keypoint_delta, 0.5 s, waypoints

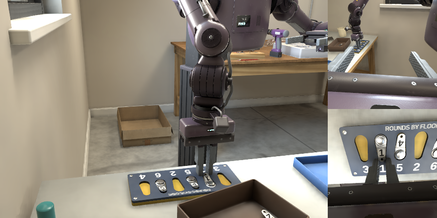R 94 354 591, 0 100 0, -97 0 -23, 12. L 457 113 986, -90 7 -43, -43 8 90, 110. Base. Camera 378, 0 33 94, 100 0 0

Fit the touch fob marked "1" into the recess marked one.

R499499500512500504489500498 L500500500499500500499500500 B500500500
